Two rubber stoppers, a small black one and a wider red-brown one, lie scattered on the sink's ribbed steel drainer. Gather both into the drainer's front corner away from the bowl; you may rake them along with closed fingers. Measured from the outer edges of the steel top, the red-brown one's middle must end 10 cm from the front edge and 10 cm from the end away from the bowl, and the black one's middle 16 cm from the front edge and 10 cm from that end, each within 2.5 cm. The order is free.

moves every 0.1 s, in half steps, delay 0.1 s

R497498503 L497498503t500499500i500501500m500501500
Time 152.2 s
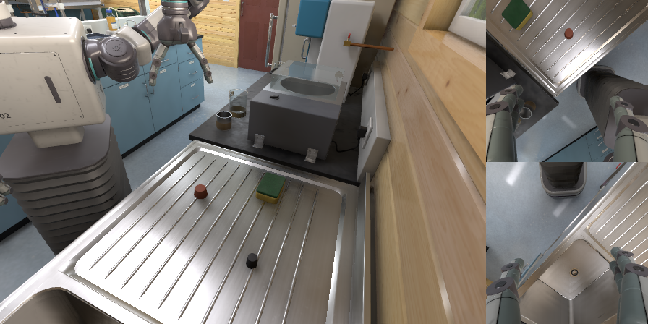C536 R396566307500600500593500538126t500425646i512574647m488574647e301522320 L460554413500600500407500462126t500575645i512426647m488426647e452513506

L504500492t500494500i500506500m500506500
L511506475t500488500i500512500m500512500
R497496500 L524514454500502500500t500489500i500511500m500511500
L534524435t500490500i500511500m500511500
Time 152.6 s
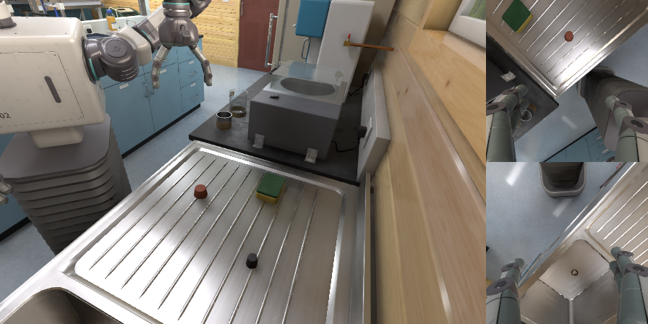C536 R396566307500600500593500538126t500425646i512574647m488574647e301522320 L462555410500600500407500463114t500566646i512435647m488435647e454512504

L541528421499502498500t500493500i500511500m500511500e556486427
L545532414499504498500t500495500i500511500m500511500e554486418
L545532414t500495500i500511500m500511500e550488413
L544532416499504498500t500494500i500511500m500511500e542490414
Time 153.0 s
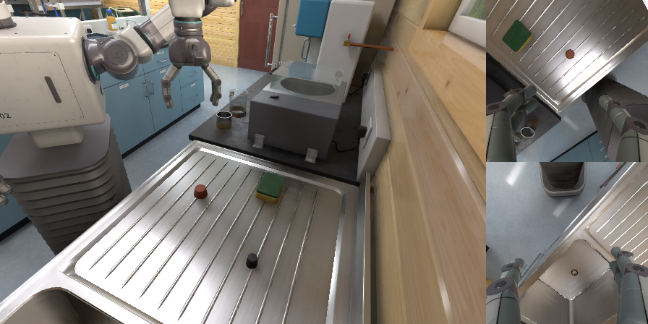C536 R396566307500600500593500538126t500425646i512574647m488574647e301522320 L472562393500600501406500465092t500557646i512448647m488448647e465509489

L547534413t500492500i500511500m500511500e536486409
L547536413497504500500t500492500i500511500m500511500e526486407
L545536414t500491500i500512500m500512500
L545536414499504498500t500491500i500505500m500505500
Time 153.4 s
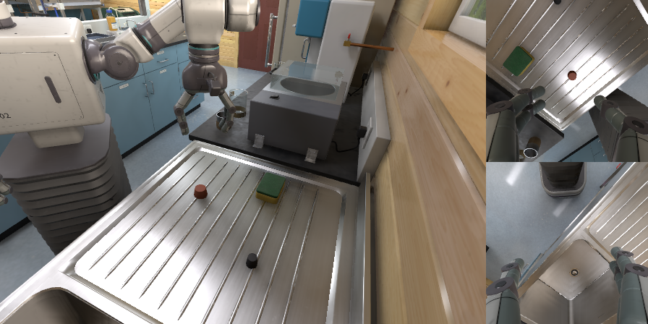C536 R396566307500600500593500538126t500425646i512574647m488574647e301522320 L482570374499600501406500467071t500549646i512461647m488461647e473506470

L545536414497504497500t500491500i500505500m500505500
L544538416496504498500t500491500i500504500m500504500
L542540417497504500500i500501500m500501500
L542542417499504498500t500491498i500508498m500508498
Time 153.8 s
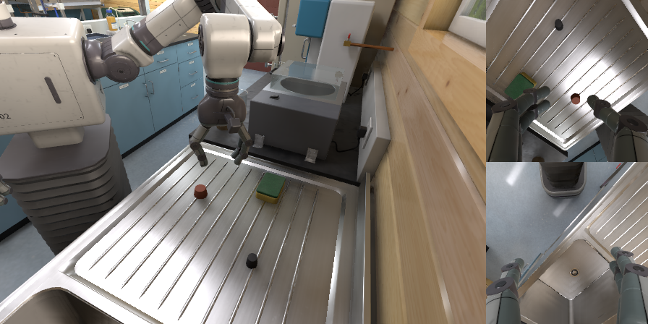C536 R396566307500600500593500538126t500425646i512574647m488574647e301522320 L493579356500600501405500469054t500538646i512467647m488467647e476505450

L544546416499504498500t500498500i500502500m500502500
L542550417497504497500t500495499i500504499m500504499
L541554421496504498500t500499500i500498500m500498500
L537556426497504500500i500498500m500498500e502558407
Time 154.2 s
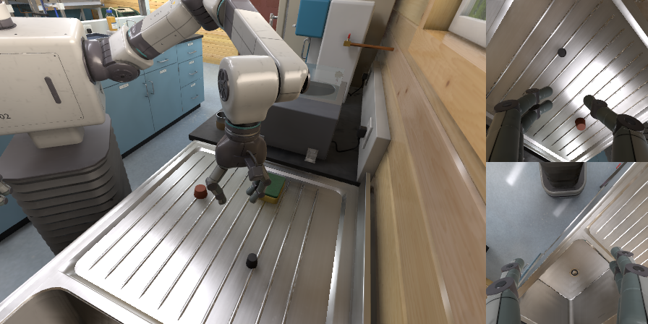C536 R396566307500600500593500538126t500425646i512574647m488574647e301522320 L502590338500600501404500472044t500533645i512471646m488471646e476509429

L532560436499504498500e502566419
L525560450
L514552467
L506542482497502500500
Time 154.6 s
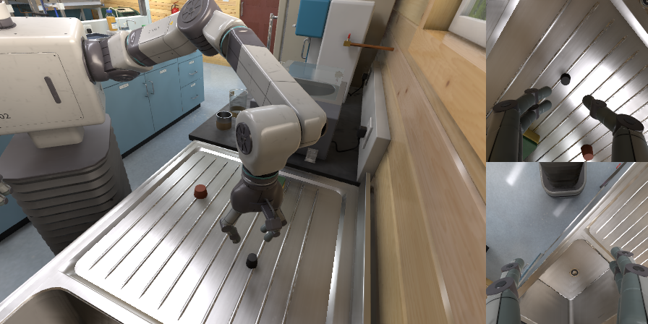C536 R396566307500600500593500538126t500425646i512574647m488574647e301521320 L510604326500600501404500473046t500532645i512469646m488469646e477521413

L499524493
L497506500499502498500
hold
hold
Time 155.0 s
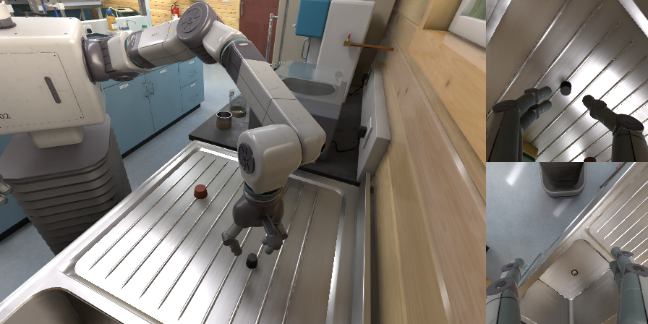C536 R396566307500600500593500538126t500425646i512574647m488574647e301522320 L510609324500600500403500475046t500532645i512469646m488469646e477525409

hold
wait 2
L494494502
L494492502
hold
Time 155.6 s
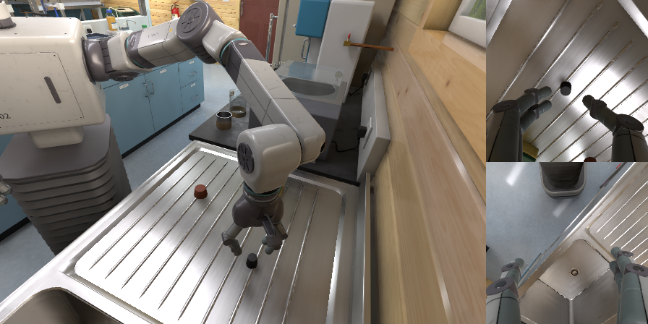C536 R396566307500600500593500538126t500425646i512574647m488574647e301522320 L510609324500600500403500475046t500532645i512469646m488469646e477524409

hold
hold
L497512503t500496500i500504500m500504500
L498528501
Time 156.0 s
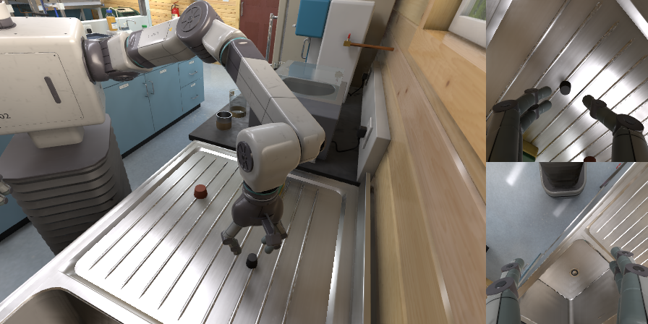C536 R396566307500600500593500538126t500425646i512574647m488574647e301522320 L510608324500600500403500475046t500532645i512469646m488469646e477524410

L498536501t500496500i500504500m500504500
L498536501t500496500i500504500m500504500
L497526503t500496500i500504500m500504500
L497518503t500496500i500504500m500504500
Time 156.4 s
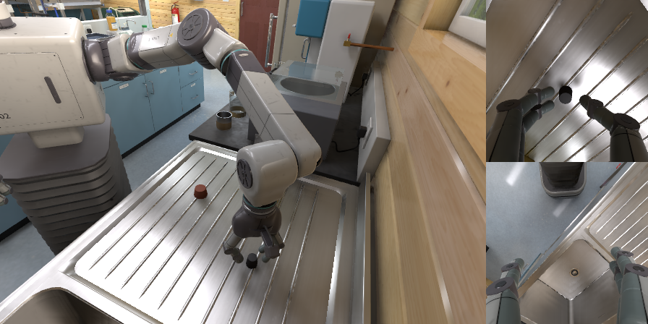C536 R396566307500600500593500538126t500425646i512574647m488574647e301522320 L510617324500600500403500475036t500527645i512474646m488474646e477528408

L497506503t500496500i500504500m500504500
Lt500496500i500504500m500504500
Lt500496500i500504500m500504500
Lt500496500i500504500m500504500
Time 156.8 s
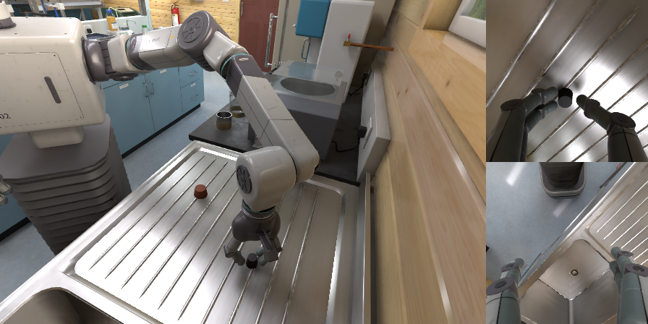C536 R396566307500600500593500538126t500425646i512574647m488574647e301522320 L510619324500600500403500475026t500522645i512479646m488479646e477529408

Lt500496500i500504500m500504500
Lt500496500i500504500m500504500
Lt500496500i500504500m500504500
Lt500496500i500504500m500504500
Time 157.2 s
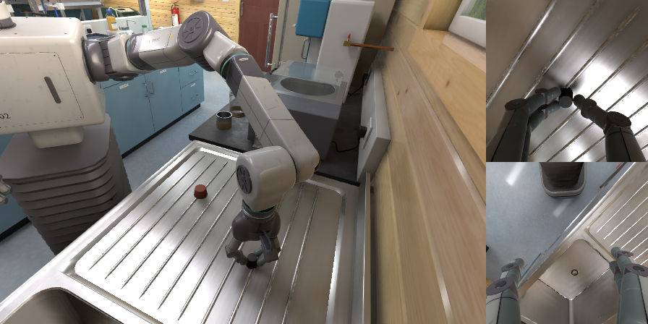C536 R396566307500600500593500538126t500425646i512574647m488574647e301522320 L510619324500600500403500475017t500517645i512483646m488483646e477529408

Lt500501500i500504500m500499500
Li500501500m500499500
Lt500496499i500502499m500503499
Lt500491497i500504498m500506498
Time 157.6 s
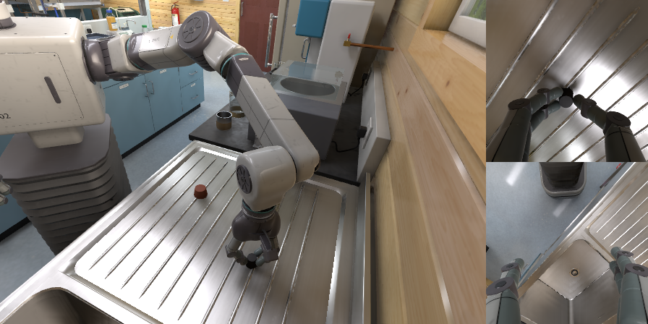C536 R396566307500600500593500538126t500425646i512574647m488574647e301522320 L510619324500600500403500475016t500518645i512485647m488483647e477529408

Lt500494499i500503499m500504499
Li500504499m500505499
L497494503t500494498i500505498m500506498
L495482510
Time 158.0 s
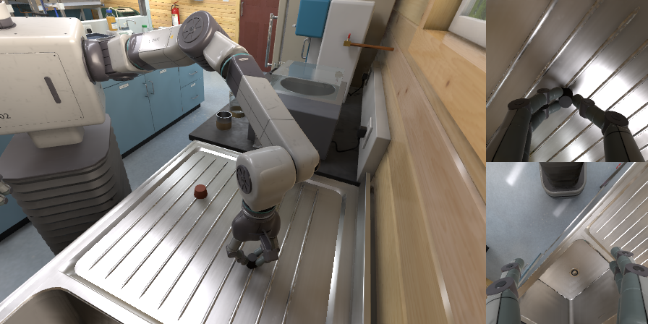C536 R396566307500600500593500538126t500425646i512574647m488574647e301522320 L510619324500600500403500475013t500516645i512486646m488484646e477529408

L491466521t500492497i500506498m500506498
L484454545
L477452572
L472458594
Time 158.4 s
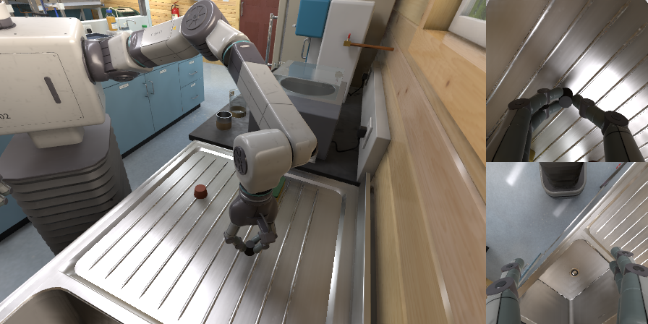C536 R396566307500600500593500538126t500425646i512574647m488574647e301522320 L508612330500600500403500475013t500515645i512486646m488485646e478524414

L469468605t500491497i500506498m500508498
L467478609t500490496i500507497m500508497
L466484608m500509497
L466488608
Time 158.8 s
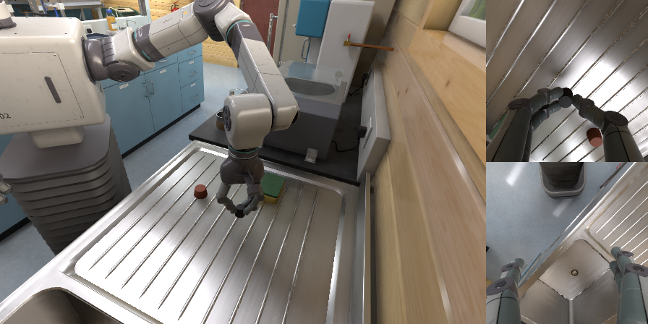C536 R396566307500600500593500538126t500425646i512574647m488574647e301522320 L502607352500600499403500475012t500515645i512486646m488485646e482516437

L467492609i500507498e509532613
L471496596e510552602
L473498583e500540584
L475500579e482492562
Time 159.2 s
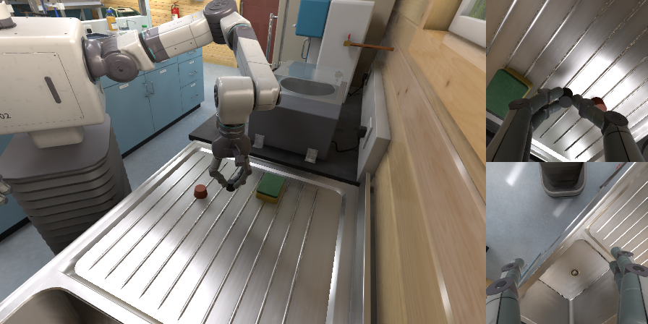C536 R396566307500600500593500538126t500425646i512574647m488574647e301522320 L496606372500600499403500475012t500515645i512487646m488485646e484523462

L470504588e461448556
L469504597e450434558
L469510602e447446561
L470516601e447456558
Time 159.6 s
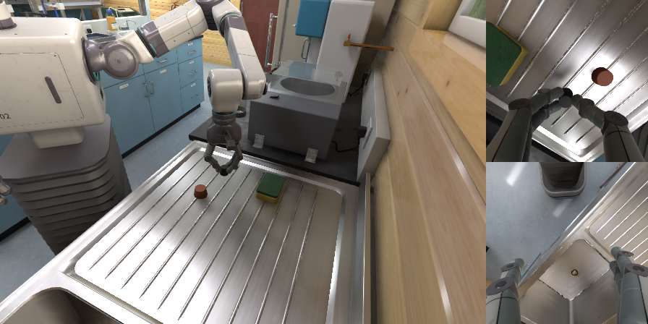C536 R396566307500600500593500538126t500425646i512574647m488574647e301522320 L490608391500600499403500475012t500515645i512487646m488485646e476516476

L474522593
L476526580
L480528559
L485530541
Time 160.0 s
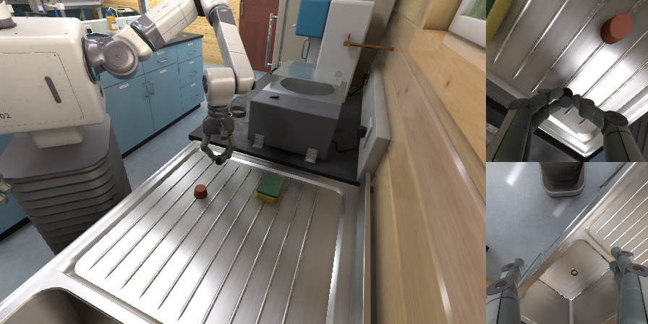C536 R396566307500600500593500538126t500425646i512574647m488574647e301522320 L485613409500600500403500475012t500515645i512487646m488485646e465508488

L491528526
L493520514
L497510505
L497502503
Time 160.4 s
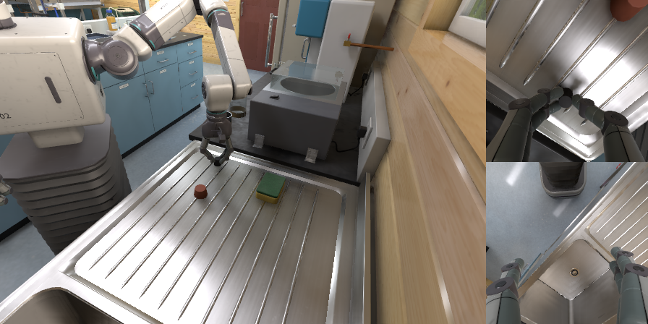C536 R396566307500600500593500538126t500425646i512574647m488574647e301522320 L483619414500600500403500475012t500515645i512487646m488485646e463507489

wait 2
Lt500492497i500505498m500507498
L498496501t500497499i500502499m500503499
Lt500501500i500499500m500499500
L497494503t500501500i500499500m500499500
L497488503t500502500i500498500m500498500
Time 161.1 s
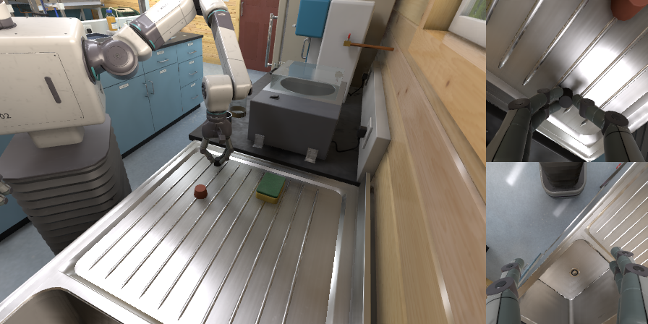C536 R396566307500600500593500538126t500425646i512574647m488574647e301522320 L483619414500600500403500475014t500516645i512486646m488484646e463507489

L498480501t500502500i500498500m500498500
L497466500t500505500i500494500m500495500
L496454498t500510500i500489500m500489500
L493446482500496500500t500515500i500484500m500485500
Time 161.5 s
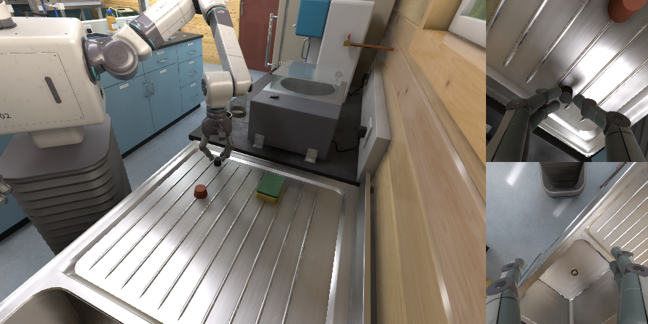C536 R396566307500600500593500538126t500425646i512574647m488574647e301522320 L483615414500600500403500475019t500519646i512483646m488481647e461506490

L488450461500490500500t500516500i500483500m500484500
L481462435500486500500
L476476413500486500500m500494500
L472490403500484500500m500498500e560520425
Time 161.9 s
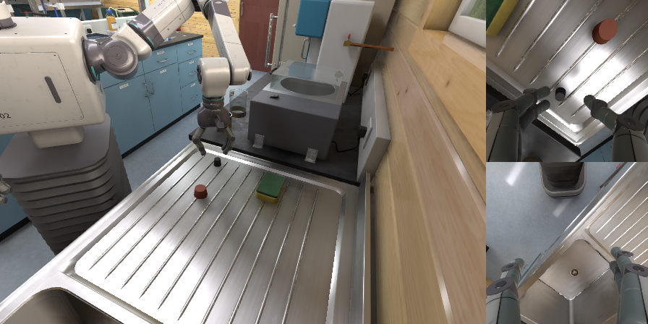C536 R396566307500600500593500538126t500425646i512574647m488574647e301522320 L481606406500600500405500469053t500536646i512466646m488465647e463505488

L472500403500482500500e559522415
L473508413499482498500e551522418
L479514429497486500500e537518426
L483518449497488500500e525512440
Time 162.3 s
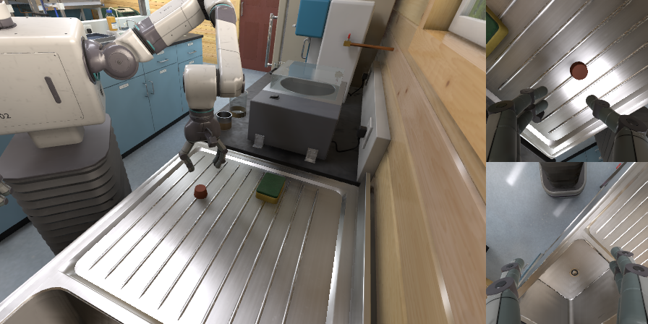C536 R396566306500600500593500538126t500425646i512574647m488574647e301522320 L476606385500600501410501457057t500538646i512463646m488463647e474509471

L487518466497488500500
L493512482
hold
hold
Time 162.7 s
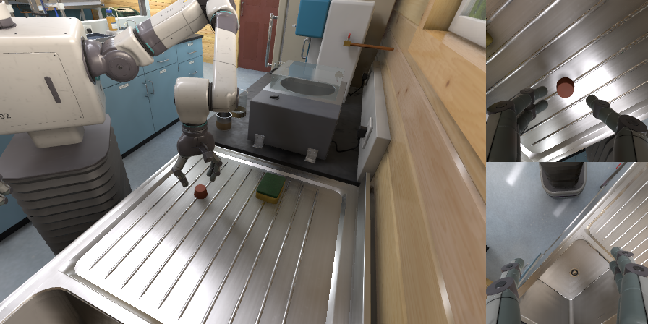C536 R396566307500600500593500538126t500425646i512574647m488574647e301522320 L474610377500600500413500450057t500538646i512463646m488463647e478510462

hold
L498510501t500497500i500503500m500503500
L501524502t500495500i500505500m500505500
L501532502t500495500m500505500
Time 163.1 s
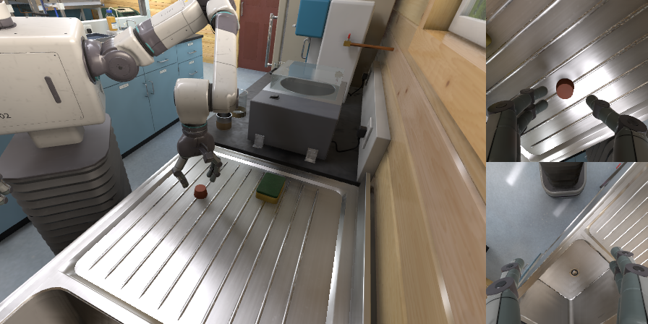C536 R396566307500600500593500538126t500425646i512574647m488574647e301522320 L474611377500600500413500451056t500537646i512463646m488464647e478511462

L500530503t500495500i500505500m500505500
L498524501t500495500i500505500m500505500
L497516503t500495500i500505500m500505500
L497508503t500495500i500505500m500505500
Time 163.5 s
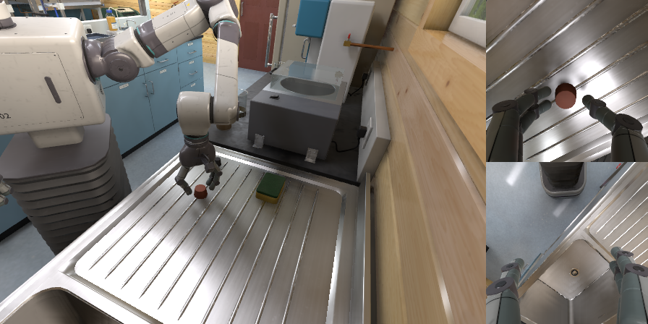C536 R396566307500600500593500538126t500425646i512574647m488574647e301522320 L475618377500600500413500451044t500531646i512469646m488470647e480513459

Lt500495500i500505500m500505500
Lt500495500i500505500m500505500
Lt500495500i500504500m500505500
Lt500495500i500504500m500505500
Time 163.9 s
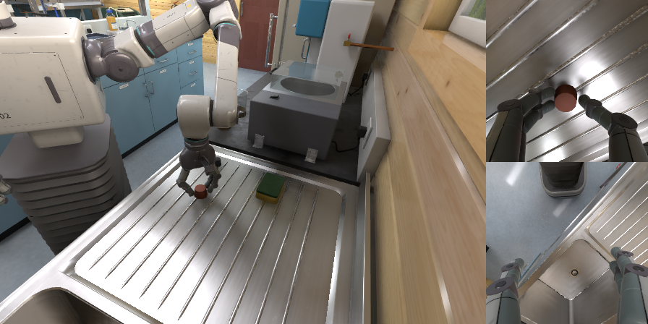C536 R396566307500600500593500538126t500425646i512574647m488574647e301522320 L475619377500600500413500451033t500525646i512475646m488475647e480514459

Lt500499500i500504500m500501500
Li500504500
Lt500496499i500501500m500504499
Lt500491497i500503499m500507498
Lt500490497i500504499m500508498
Li500505498
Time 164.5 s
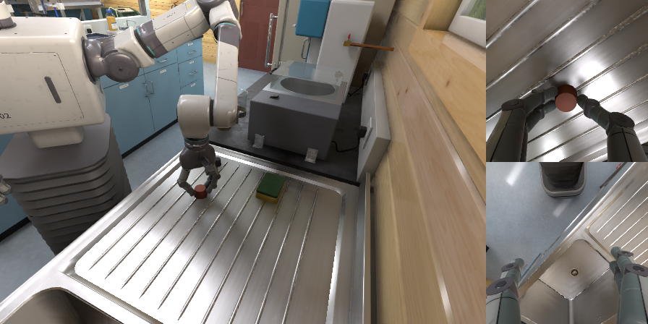C536 R396566307500600500593500538126t500425646i512574647m488574647e301522320 L475619377500600500413500451028t500522646i512478647m488477647e480514459

Li500506498m500508498
L497494503
L498480507t500491497
L496464517
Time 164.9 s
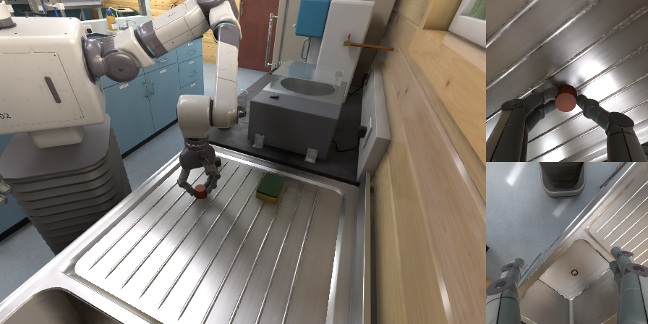C536 R396566307500600500593500538126t500425646i512574647m488574647e301522320 L475619377500600500413500451026t500521645i512479646m488478647e480513459

L491452539
L488452566t500491497i500506498m500509497e468474564
L484462590e453464577
L482476602t500490497i500507498m500510497
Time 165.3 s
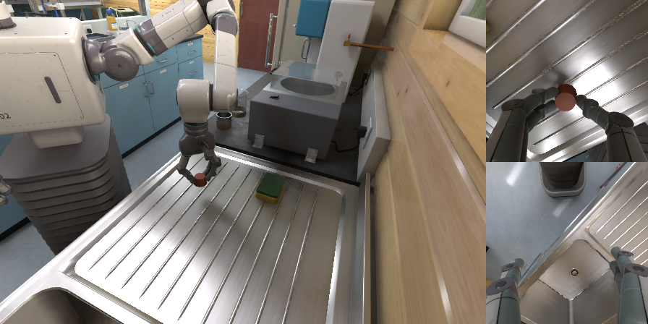C536 R396566307500600500593500538126t500425646i512574647m488574647e301522320 L474611384500600499413500451025t500521645i512479646m488478647e476510469

L480492603
L483506601
L486518585
L489526570
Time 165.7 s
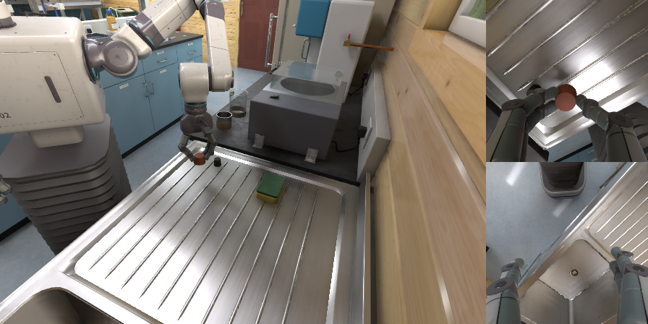C536 R396566307500600500593500538126t500425646i512574647m488574647e301522320 L470609406500600499413500451024t500521645i512480646m488478647e461502487

L490530553
L491532536
L494528521
L496520508
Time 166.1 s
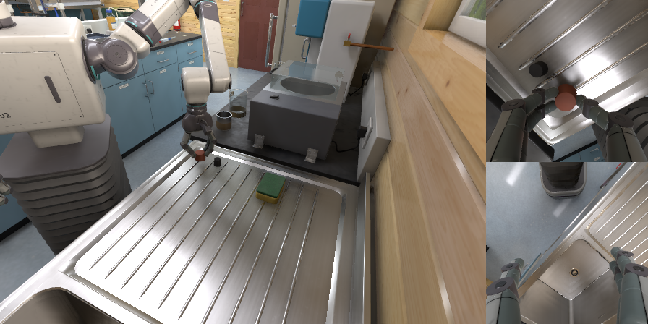C536 R396566307500600500593500538126t500425646i512574647m488574647e301522320 L468616417500600499413500451024t500521645i512480646m488478647e456501492

L497510503
hold
hold
hold
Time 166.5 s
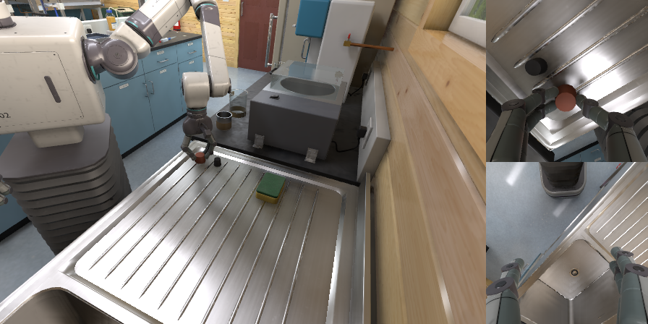C536 R396566307500600500593500538126t500425646i512574647m488574647e301522320 L468619418500600499413500451024t500521645i512480646m488479646e457501491

L498500501t500492498i500505499m500507499
L498498501t500497499i500502499m500502499
Lt500501500i500499500m500499500
L497496503t500501500m500499500
L497490503t500502500i500498500m500498500
L498480501t500502500i500497500m500498500
L497466500t500506500i500494500m500494500e487504516
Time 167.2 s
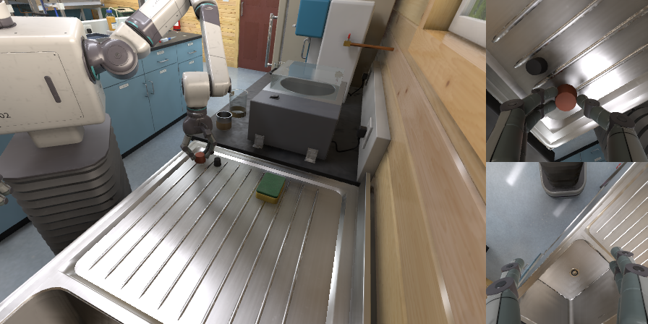C536 R396566307500600500593500538126t500425646i512574647m488574647e301522320 L468618418500600500413500451028t500523646i512478646m488477647e456501491

L496454501t500511500i500488501m500489500e483516533
L494444502t500516500i500484501m500485500e484530545
L491438505t500518500i500481501m500483500e483538551
L482432510t500514500m500487500e479546552
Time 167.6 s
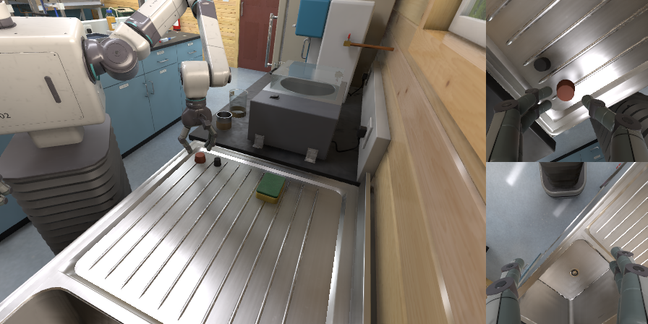C536 R396566307500600500593500538126t500425646i512574647m488574647e301522320 L468610418500600499413500451049t500533646i512467647m488467647e452503498

L472430513e476548552
L463438518e479552549
L460452521e485552541
L463468518e493548529
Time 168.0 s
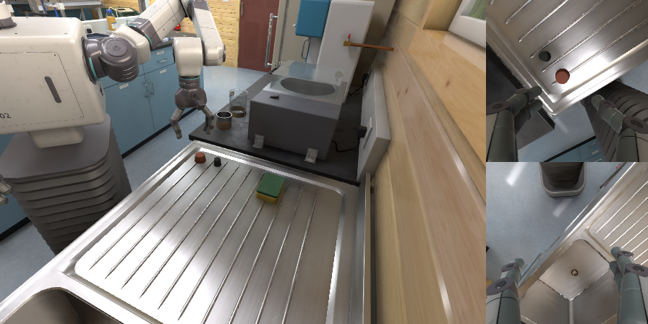C536 R396566307500600500593500538126t500425646i512574647m488574647e301522320 L463597421500600499413500451075t500547646i512454647m488455647e446513511

L468480514e498542520
L481490508e504524507
Le504508499
hold
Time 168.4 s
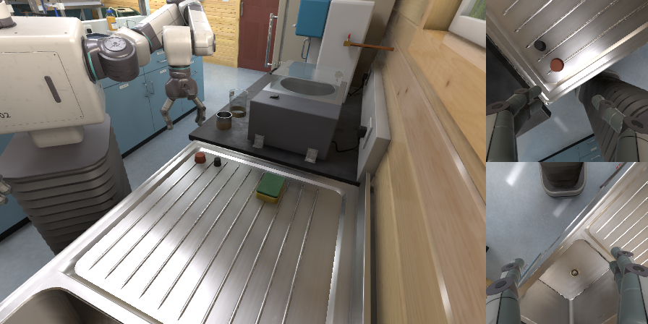C536 R396566307500600500593500538126t500425646i512574647m488574647e301522320 L457592424500600499413500451076t500547646i512454647m488454647e443522517

hold
hold
hold
hold
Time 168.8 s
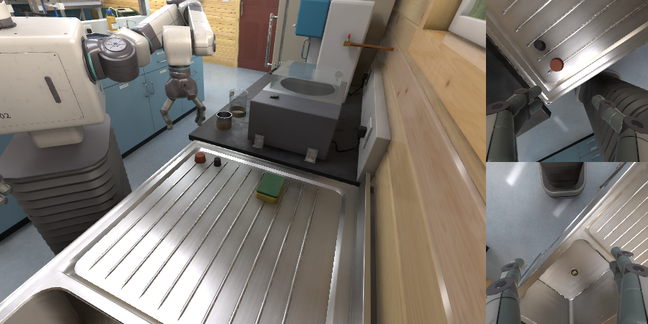C536 R396566307500600500593500538126t500425646i512574647m488574647e301522320 L457592424500600500413500451076t500547646i512454647m488454647e443522517

hold
hold
hold
hold
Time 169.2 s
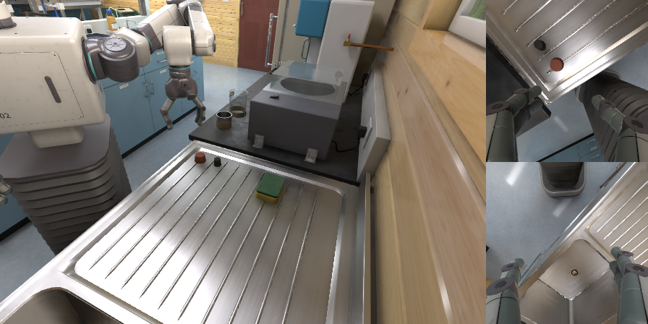C536 R396566307500600500593500538126t500425646i512574647m488574647e301522320 L457592424500600500413500451076t500547646i512454647m488454647e443522517

hold
hold
hold
hold
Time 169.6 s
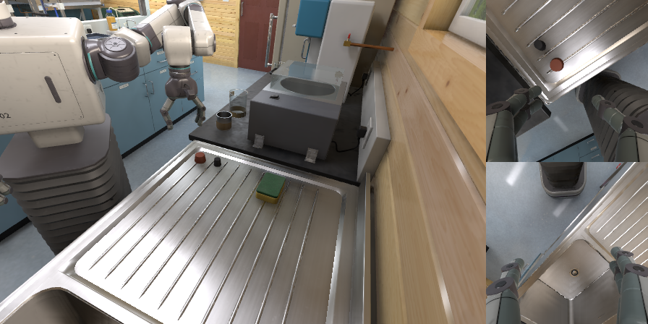C536 R396566307500600500593500538126t500425646i512574647m488574647e301522320 L457592424500600500413500451076t500547646i512454647m488454647e443522517

done
